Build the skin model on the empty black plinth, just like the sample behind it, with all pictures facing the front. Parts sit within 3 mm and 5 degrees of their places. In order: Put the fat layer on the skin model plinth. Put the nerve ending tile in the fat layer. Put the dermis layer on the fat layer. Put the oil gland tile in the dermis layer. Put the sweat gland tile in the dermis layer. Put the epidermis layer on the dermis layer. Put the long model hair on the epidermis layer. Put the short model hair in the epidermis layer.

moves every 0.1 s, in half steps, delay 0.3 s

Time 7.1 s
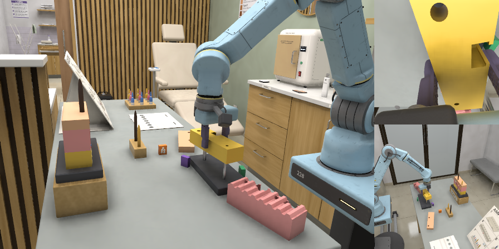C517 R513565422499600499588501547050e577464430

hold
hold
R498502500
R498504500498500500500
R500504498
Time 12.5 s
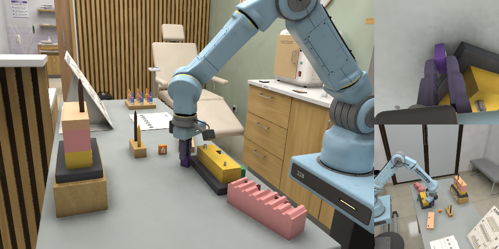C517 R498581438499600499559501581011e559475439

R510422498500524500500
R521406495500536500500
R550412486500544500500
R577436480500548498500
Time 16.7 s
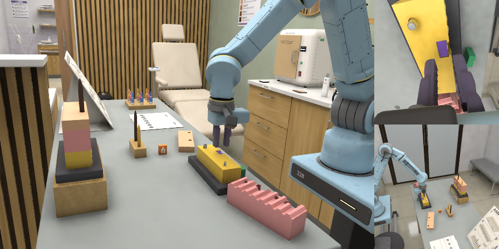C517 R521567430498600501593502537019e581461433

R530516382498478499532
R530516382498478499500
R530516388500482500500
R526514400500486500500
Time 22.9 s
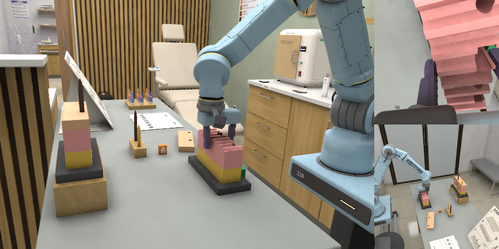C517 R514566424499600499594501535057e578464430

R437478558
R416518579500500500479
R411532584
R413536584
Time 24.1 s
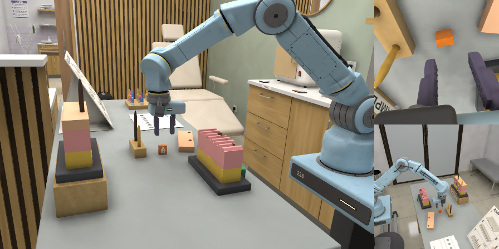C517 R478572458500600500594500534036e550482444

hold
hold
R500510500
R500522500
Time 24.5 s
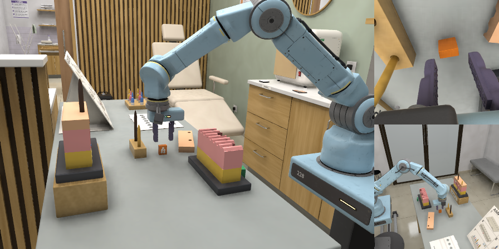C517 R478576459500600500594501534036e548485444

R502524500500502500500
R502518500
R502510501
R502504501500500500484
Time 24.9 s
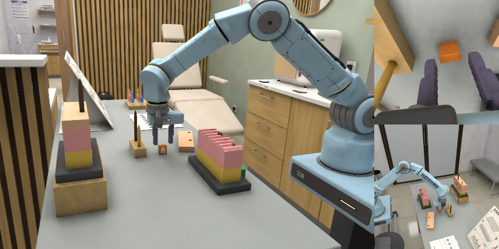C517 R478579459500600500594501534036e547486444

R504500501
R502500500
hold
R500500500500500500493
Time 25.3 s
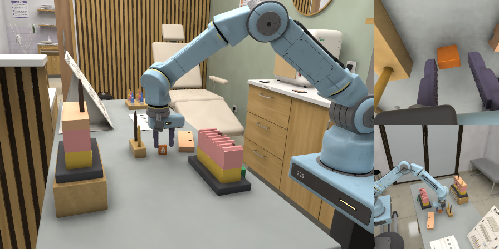C517 R478581459499600500594501534034e547487444

R500500500
R500496500500498500500
R500480500500494500500
R502458500500486500500
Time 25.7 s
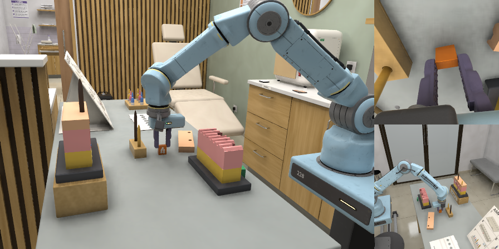C517 R479581459499600500594501534024e547487444

R507432494500470500500
R514412491500452500500
R529406483500442500500
R541412474500434500500
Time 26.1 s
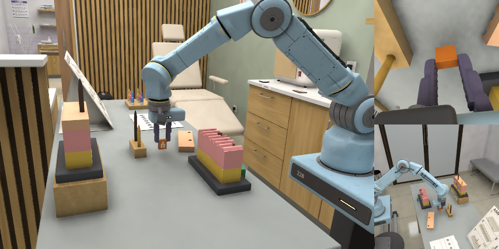C517 R479575459499600500591501542024e548484445

R557430462500430500500
R568450456500428498500
R577472451500428498500
R582486446500426500500
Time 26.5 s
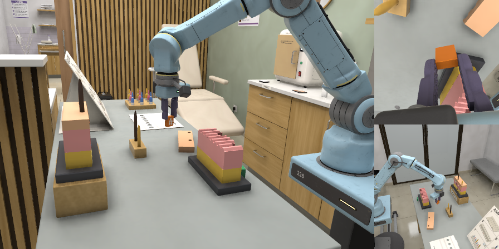C517 R486555454499600500563501578024e560472448

R585494443500428500500
R588498445500432500500
R580500448500444500500
R571502453502452500500
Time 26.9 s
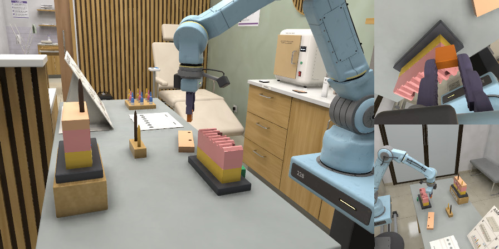C517 R503550443499600499512501599024e574462449

R552512465502466500500
R532520480500480498500
R514514491498490499500
hold
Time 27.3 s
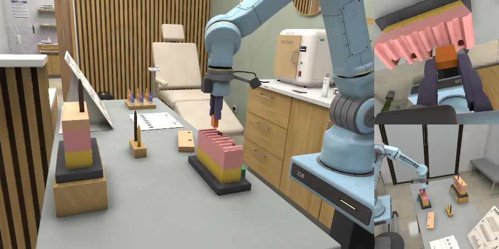C517 R520550432499600500471500596024e587455449

hold
hold
R500502502
R502506501
R502508501502500501500
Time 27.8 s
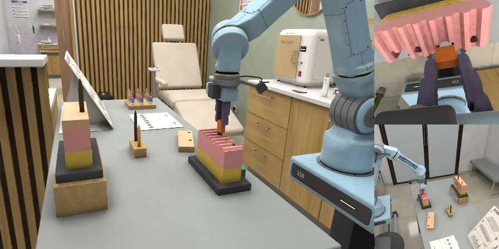C517 R523552430499600499465501594024e588455449

R500510500
R500510500500498500500
R500510500
R500508500
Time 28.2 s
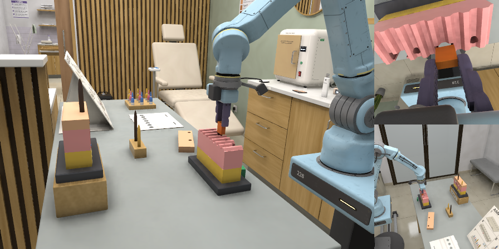C517 R523554430499600500465499594024e588455449

R500508500
R500512500
R500516500
R500518500
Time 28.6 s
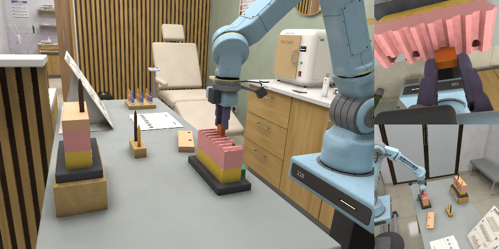C517 R523556430499600500464500593024e587455448

R500516500
hold
R500502500
hold
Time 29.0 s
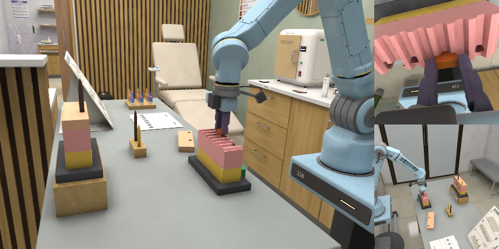C517 R523559430499600500464500593024e585456448

hold
R500500500500500500510
R500500500500500500507
hold
hold
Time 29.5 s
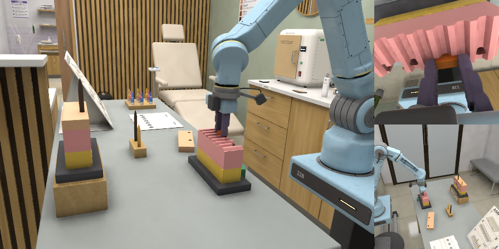C517 R523560430499600500464500593024e584457448

hold
R501500498
R501496496
R503480495
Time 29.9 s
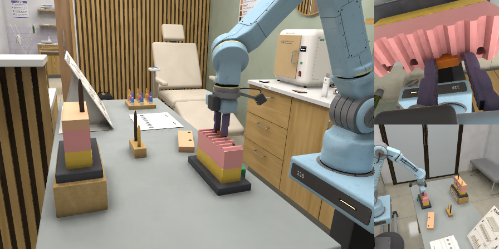C517 R523560430499600500464500593031e584457448

R509466494
R538470479
R567492462500502502505
R569534459498506509500
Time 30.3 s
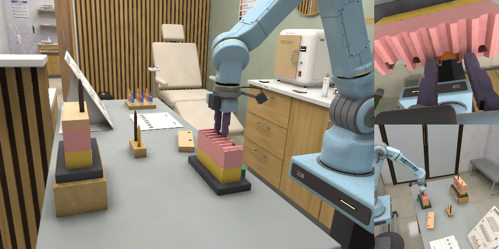C517 R524558430499600500464500593031e586456448

R550568468493512516500
R525572482493520524500
R508556492493524530500
R501546496491524533500
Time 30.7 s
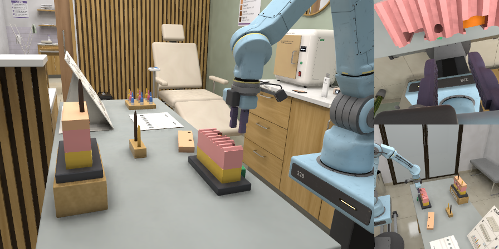C517 R535557423496600499466499594036e594453447

R498542499494522528500
R498534499497516521500
R498518499498508511500
hold
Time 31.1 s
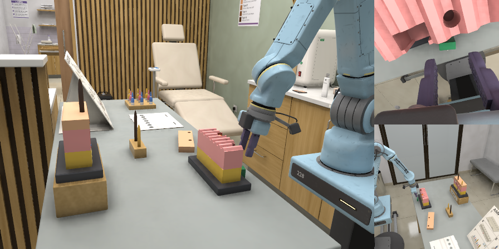C517 R538571420475597495482500598036e594454441

hold
hold
R498512500500500502500
R499524502
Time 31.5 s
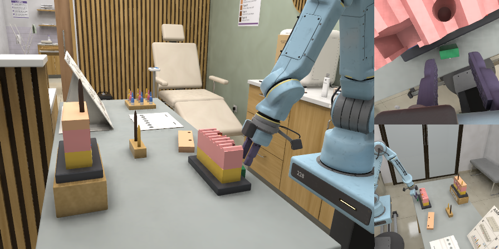C517 R538575420466594496489501599036e594456433

R500526500
R500520502
R500512502
R499506502500500500484
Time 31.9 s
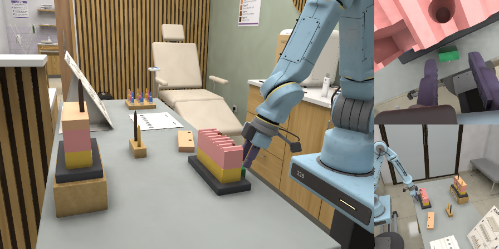C517 R538578420465594496489500599036e592458430

hold
R500500502
hold
R500496500500500500493
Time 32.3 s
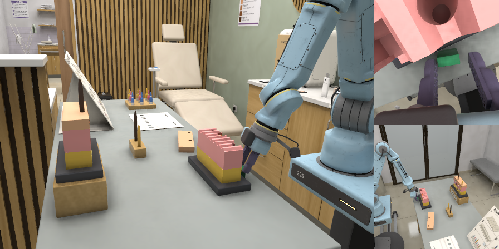C517 R538581421465594496489500599034e589459429

R500478500500498500500
R500454500500494500500
R500424500500490500500
R497400497500484500500
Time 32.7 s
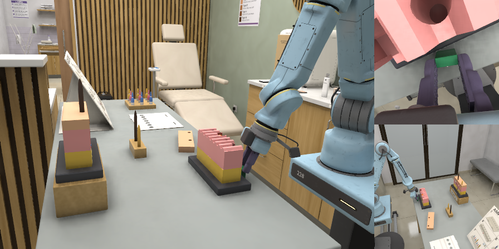C517 R538581421465594496489500599024e590459429

R497388495500480500500
R492390492500478498500
R479428480500480498500
R468468470500484500500
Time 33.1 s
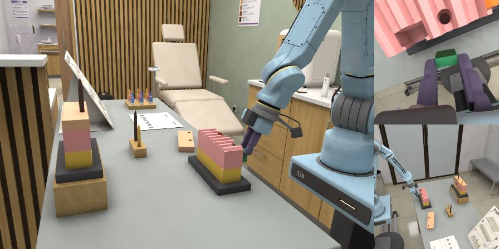C517 R537565421465593493482500598024e601452442

R467506473500488500500
R475524479500492500500
R487520489
R497508497
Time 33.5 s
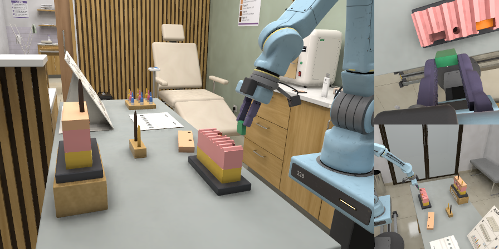C517 R533549417467594489468500595024e607449450

hold
hold
R500504500
R500508500
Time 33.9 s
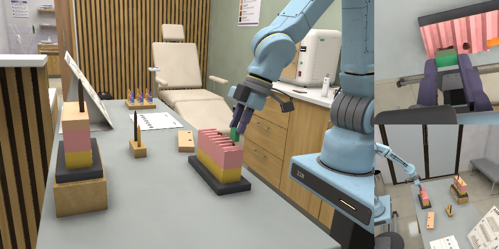C517 R530552414467594488464500593024e602450447

R498510499
R498510499
R500510500
R500510500
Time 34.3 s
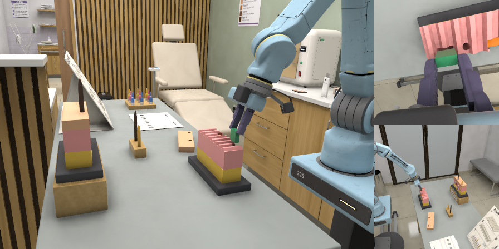C517 R530553414467594488465500594024e602451447

R500510500
R500508500
R500508500
R500512500
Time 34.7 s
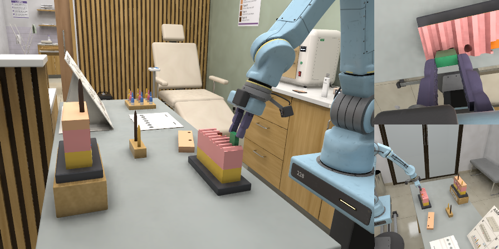C517 R530555414467594488465500594024e600451446

R500514500
R500512500
hold
hold
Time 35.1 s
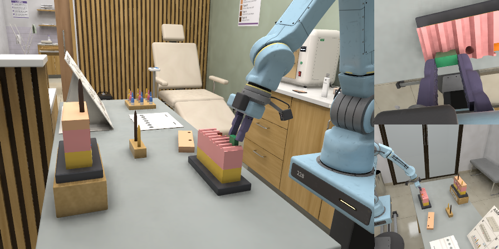C517 R530557414467594488464500593024e599452445

hold
R500502500500500502510
R500502500500500502507
hold
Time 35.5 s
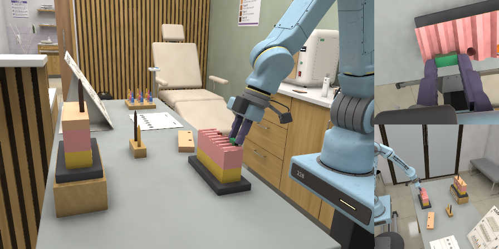C517 R530559414467594488465500594024e598452444

hold
hold
R501500498
R501488498
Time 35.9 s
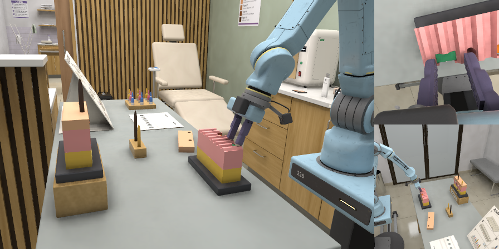C517 R530559414466593488465500594031e598452444

R500470500500498498500
R494464518500492498500
R484476547501482496500
R478490567503476493530
R474498576504470493500
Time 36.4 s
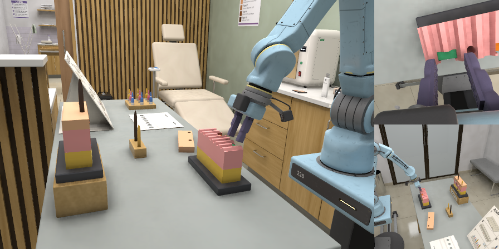C517 R530556414467594487464500593031e600451445

R473504580506466492500
R471506587506462490500
R469508596508454490500
R468508600510448489500
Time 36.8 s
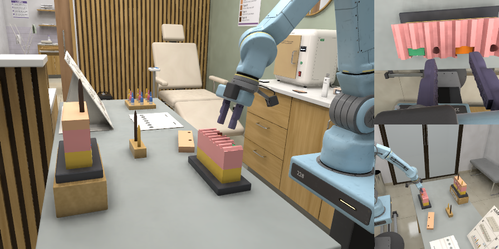C517 R526553427473595485449499586042e598451453

R467512604512446491500
R467516604513446493500
R469522604515448492500
R466532602515448494500
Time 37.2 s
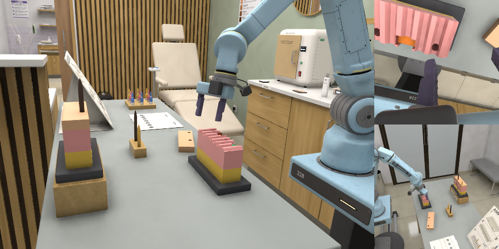C517 R519554447486598484423499564061e590453461

R468546594514452497500
R474560582512456497500
R479572560512462499500
R486570536510472500500
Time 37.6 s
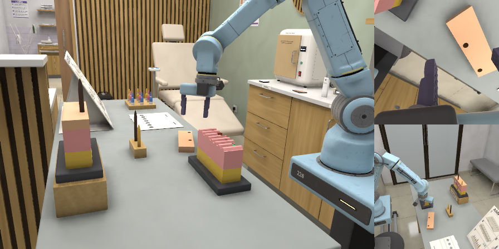C517 R511559470496600491404499529061e578459470

R494556518506482501500
R497536507502490501500
R500516502
R500504500500498500500
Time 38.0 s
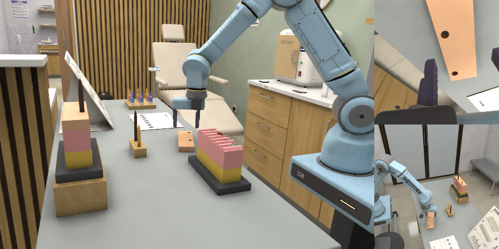C517 R507574484499600499400499501061e566467477

hold
hold
R500510498
R500522498
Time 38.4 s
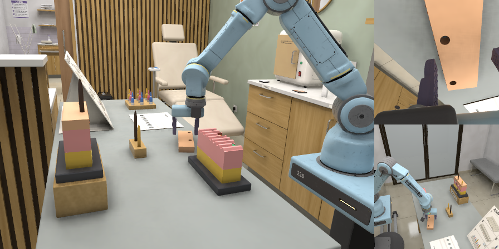C517 R506579485499600500400499496061e564470478

R498528500
R498526500
R498518499
R496508499500500502484
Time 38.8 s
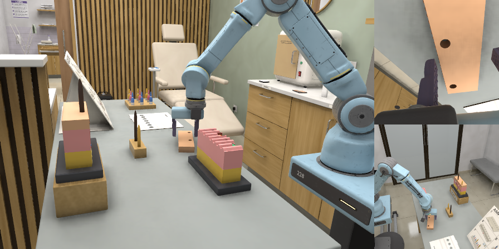C517 R506581485499600500400499496061e562471478

hold
R500502500
hold
R500502500500500498492
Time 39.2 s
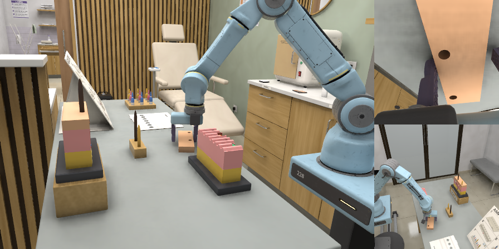C517 R505585485499600500400499496061e560473479

hold
R500498500500500500500
R500480500
R500454498500498500500
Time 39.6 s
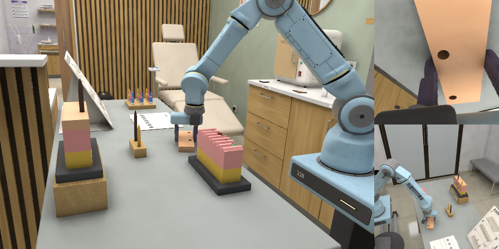C517 R505585485499600500400499496050e560473478

R503422493500494500500
R505400487500490500500
R511392475500488500500
R515396460500486500500
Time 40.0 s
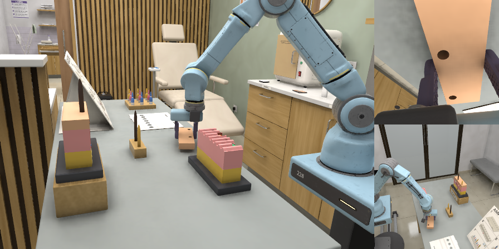C517 R505580485499600500400499495049e562471478

R523412433500486500500
R531436413500486498500
R536472399500484498500
R539500392500484500500
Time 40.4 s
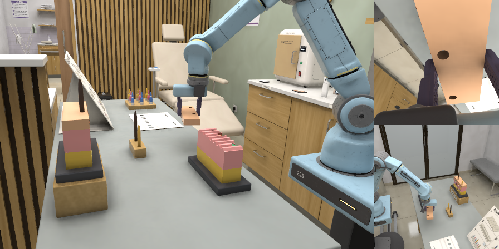C517 R508558479498600500401498486049e576461474

R540516390500486500500
R539520392500486500500
R535522402500488500500
R534520408500490500500
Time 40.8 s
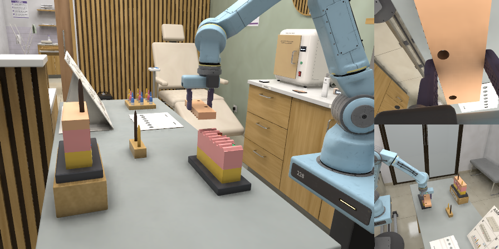C517 R515550458499600500403499475049e585456465

R527516430
R518510453498498500500
R509504475498498500500
hold
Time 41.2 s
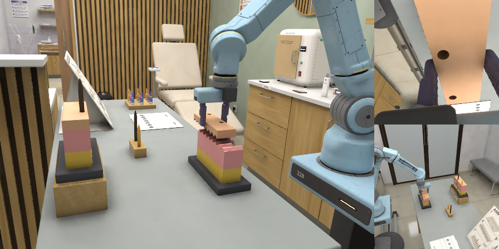C517 R524555435499600500406499466049e586455458

hold
hold
R500502500
R500506500
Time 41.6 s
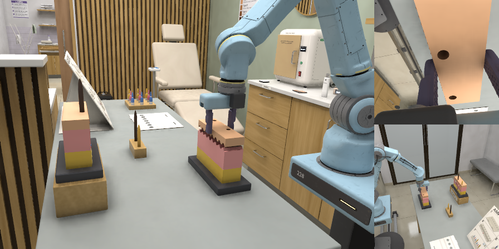C517 R526556429499600499406499465049e585455456

R500506500
R500506500
R500508500
R500508500
R500508500
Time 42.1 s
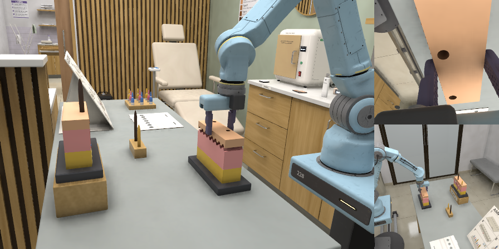C517 R526557429499600499406499465049e585455456

R500506500
hold
hold
R500502500500500500510
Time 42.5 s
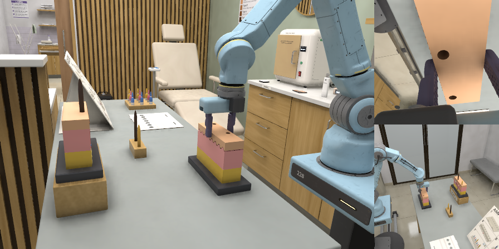C517 R526559429499600499406499465049e584456456

R500502500500500500507
hold
hold
hold
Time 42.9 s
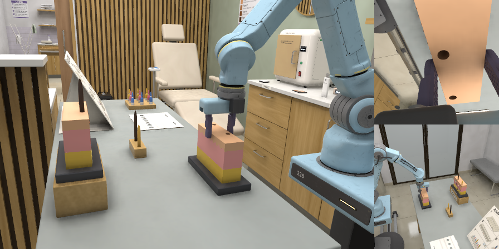C517 R526560429498600499406498465053e584456456

R502498501
R504496501
R502480501
R495462505500502500500
R464460523500510500500
R429470539500520500469
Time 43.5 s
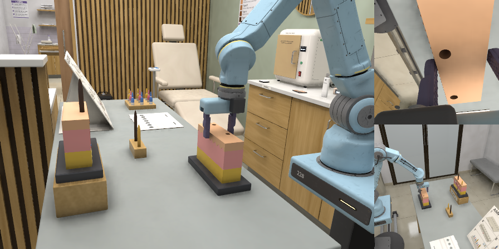C517 R526559429498600499406498465057e584456456

R407484552500528500500
R402492556500534500500
R402496558500538500500
R401498558500538500500
